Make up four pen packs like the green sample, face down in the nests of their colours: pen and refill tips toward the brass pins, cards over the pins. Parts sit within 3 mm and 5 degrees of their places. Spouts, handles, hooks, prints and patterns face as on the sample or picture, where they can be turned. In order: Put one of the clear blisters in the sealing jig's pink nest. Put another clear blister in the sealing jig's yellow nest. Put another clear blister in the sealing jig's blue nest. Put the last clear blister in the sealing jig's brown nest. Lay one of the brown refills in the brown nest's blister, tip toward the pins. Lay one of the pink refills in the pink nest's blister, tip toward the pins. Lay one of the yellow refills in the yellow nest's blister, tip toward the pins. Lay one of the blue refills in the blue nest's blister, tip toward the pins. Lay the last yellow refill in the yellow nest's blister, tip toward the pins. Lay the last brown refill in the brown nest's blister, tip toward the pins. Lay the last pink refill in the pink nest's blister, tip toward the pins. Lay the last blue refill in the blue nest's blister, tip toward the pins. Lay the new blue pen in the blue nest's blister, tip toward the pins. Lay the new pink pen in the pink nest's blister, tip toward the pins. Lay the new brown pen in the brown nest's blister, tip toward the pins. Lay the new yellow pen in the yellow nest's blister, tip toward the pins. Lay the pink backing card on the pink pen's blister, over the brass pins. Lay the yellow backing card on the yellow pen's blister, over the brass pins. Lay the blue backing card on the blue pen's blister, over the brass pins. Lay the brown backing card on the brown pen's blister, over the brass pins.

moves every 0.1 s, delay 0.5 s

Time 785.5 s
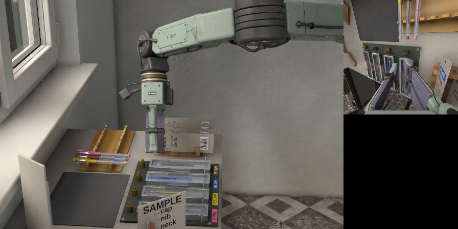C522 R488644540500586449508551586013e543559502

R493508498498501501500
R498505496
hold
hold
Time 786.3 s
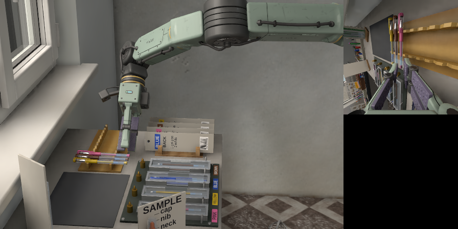C522 R472648550493571429505571570013e530566531

R500504497500499499500
R500507494
R499509493
R499507493
hold
R500501498
hold
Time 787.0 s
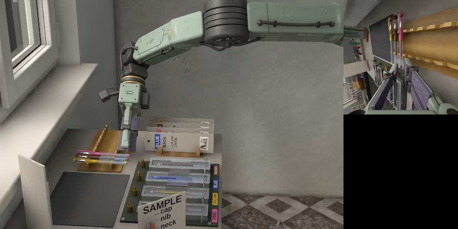C522 R472648550493571430505571571013e530567531

R500500499500500500494
hold
hold
hold
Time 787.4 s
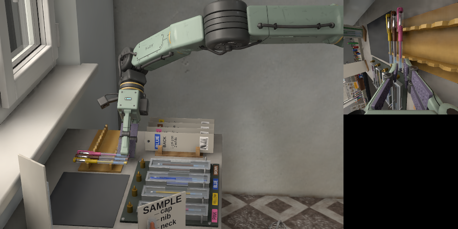C522 R472651547494571430505571571013e530568530

R500497501500500500497
R501492501
R505486496502500500500
R510484486505500499500
R518485475509500499500
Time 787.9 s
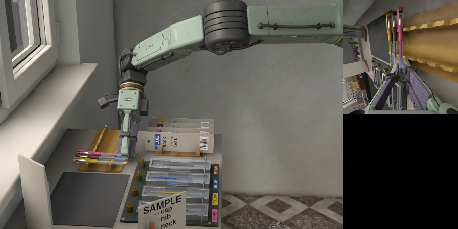C522 R472651547494571430505571571008e530568529

R524489465513500499500
R529493458516500499500
R531498456516500498500
R531500456516500498500e547494441
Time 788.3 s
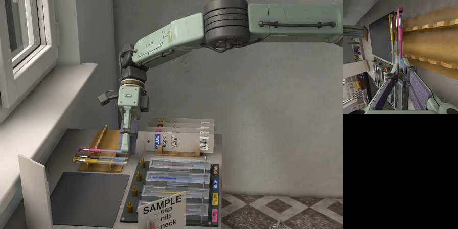C522 R473648547494571430505570571007e531566528

R532501455516500498500e553498443
R531501457516500498500
R531501457516499498500
R531501456516499498500
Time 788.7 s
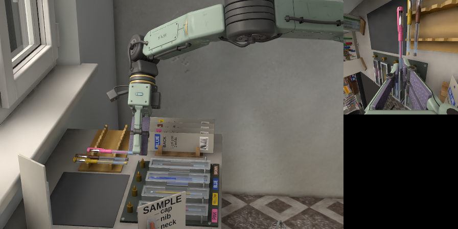C522 R482643533494582444506557582007e541557506

R531500455517500498500
R529500459516500499500
R527501461514500499500
R522502468511500499500
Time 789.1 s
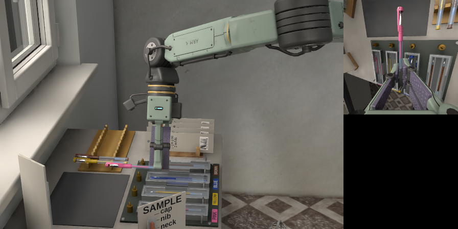C522 R495643515496593464508536593007e563556482

R517505477508500499500
R510508487505500499500
R504510494
R501509499
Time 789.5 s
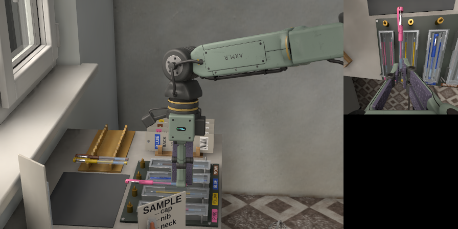C522 R508643496498599487508513599007e588558468

hold
hold
R499500500
hold
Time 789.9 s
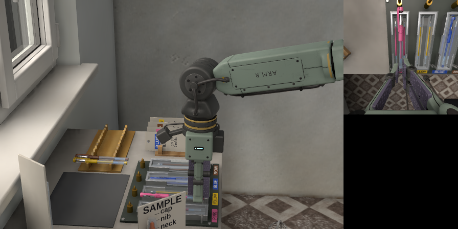C522 R515645486499600500509500600007e600562464

hold
hold
hold
R500500500500500496500
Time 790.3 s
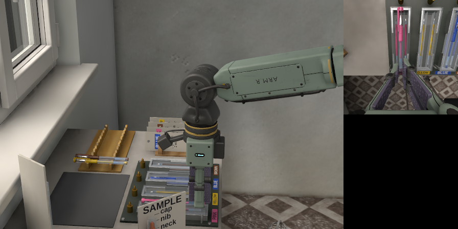C522 R515647486500600500509500600007e600563464

R499501501500500492500
R498502501499500490500
R498502500499500492500
R499502500499500495500
R499501500500500497500
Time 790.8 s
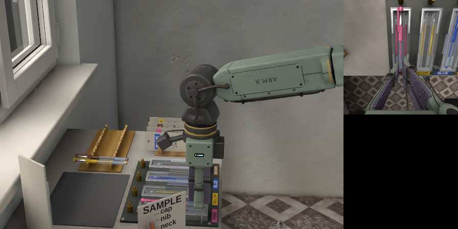C522 R515648486500600500508500600007e600563464

hold
R500500500500500500506
hold
hold
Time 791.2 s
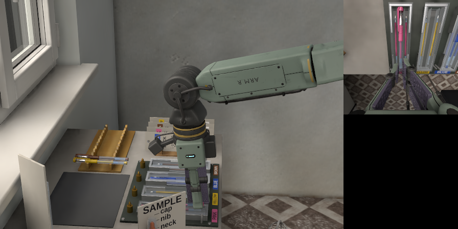C522 R514648486512599499509500600007e592563466

hold
hold
hold
R499494501
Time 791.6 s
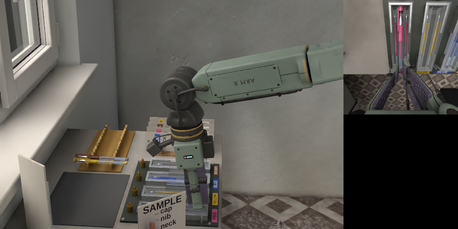C522 R514649486514599499508500600009e590563466

R497488504498500500500
R490488514494500501500
R482492526490501502500
R474496537486501504500
R470499542484501505500
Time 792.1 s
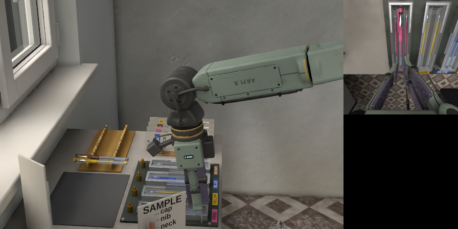C522 R514648486514599499508500600013e590563466

R467499547482502505500
R468500547482502505500e445497537
R468499546482501505500
R468500545483501505500
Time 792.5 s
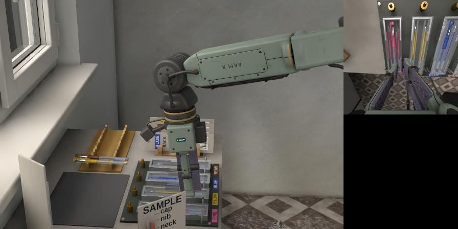C522 R509644494512599489509510599013e585559469

R467499547482501505500
R468500547482501505500
R468501547484502505500
R471503542486502504500
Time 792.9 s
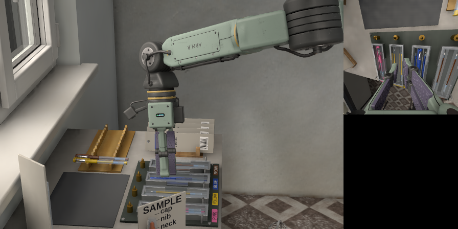C522 R496644513504593464509536593013e563555482

R476505535489501503500
R481507526492501503500
R488508511496501502500
R494508501498501501500
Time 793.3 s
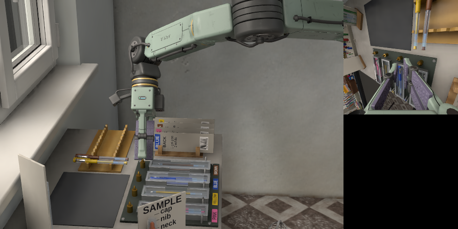C522 R482644533498581441507559581013e542557505

R498505497
R499503499500500500500
hold
hold
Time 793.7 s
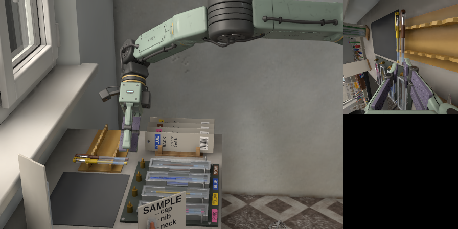C522 R473646546493571430505570571013e531563526

hold
hold
hold
R500503497
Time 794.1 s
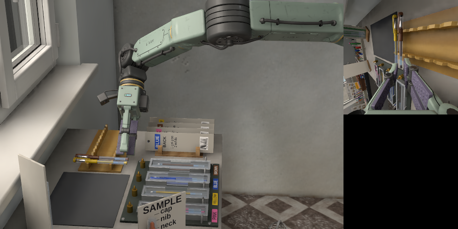C522 R472648545493571429505571570013e531565528

R500506494
R500507493
R499506494
hold
R500501498
hold
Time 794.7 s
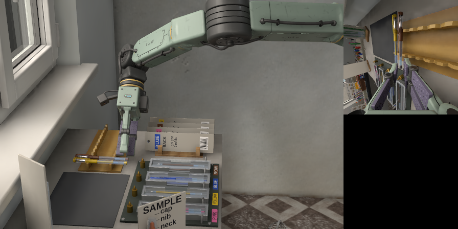C522 R472649544493571430505571570013e531565528

R500500499500500500494
hold
hold
hold
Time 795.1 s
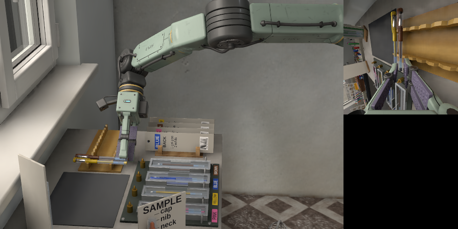C522 R472651542493571430505571571013e531566527

R500500500500500500497
hold
R500497501
R501492502
R507486501503500500500
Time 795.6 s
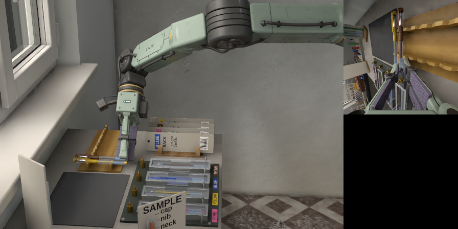C522 R472651542493571430505571571008e531566527

R516482498508500499500
R526484495512500499500
R533490493516500499500
R538496493518500498500
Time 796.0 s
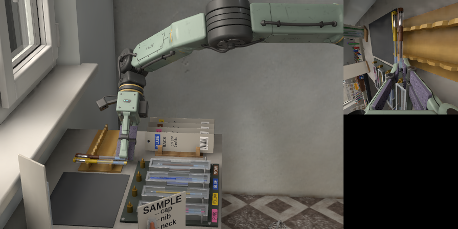C522 R472650543493571430505571571007e531566527

R539500493519499497500
R540501494519499497500e536501449
R540501493519500498500e540503451
R540501493519500498500
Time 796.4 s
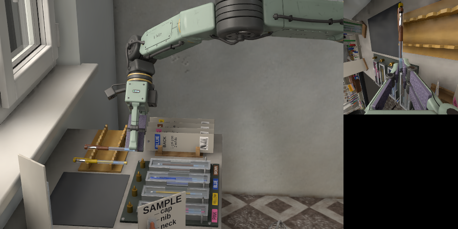C522 R480644541493579439506561579007e535559518

R540501493519500497500
R538501494519500497500
R534501495517500498500
R527502496513500498500
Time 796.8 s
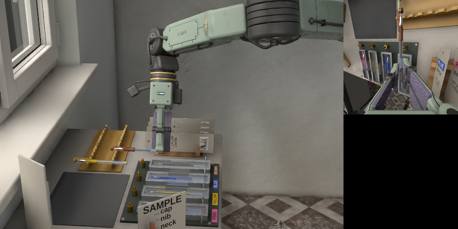C522 R496643539496593462508538592007e548556497

R519505497509500499500
R511508498506500499500
R505510499
R502509500
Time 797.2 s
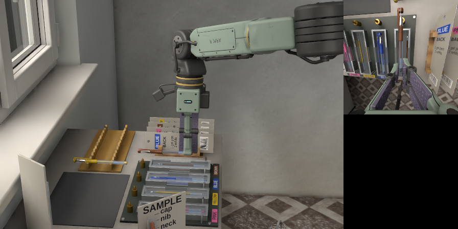C522 R512643535499599488509512599007e567558478

hold
R499501500
R499500500
hold
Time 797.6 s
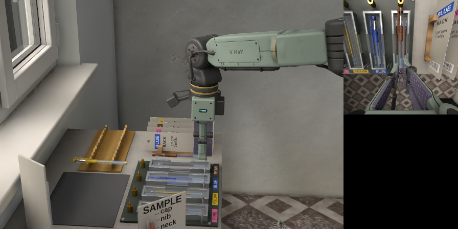C522 R519646534500600500509500600007e579562471

hold
hold
hold
R499501500499499497500
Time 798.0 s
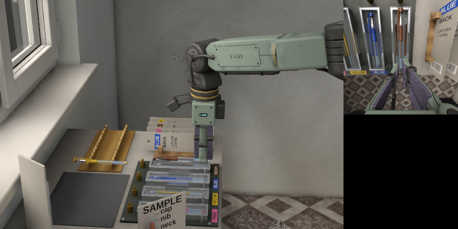C522 R519647534500600500509500600007e579563470

R499502500499499493500
R498502501499500492500
R498502501500500493500
R499502500
R499502500500500498500
R499501500499500499500
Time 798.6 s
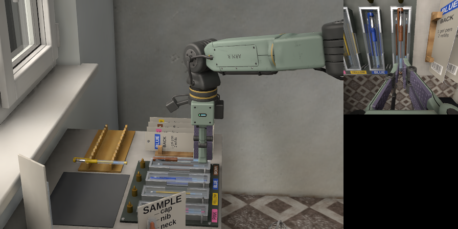C522 R519648534503600499508501600007e578563471

R500500500500500499506
hold
hold
hold
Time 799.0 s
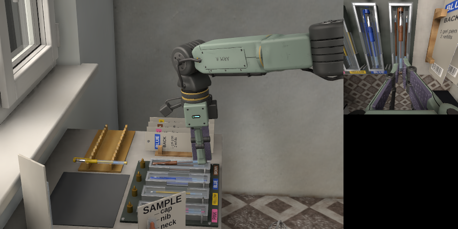C522 R519649535511599499508500600007e573564473

hold
hold
R499494500499500500500
R496488501498500500500
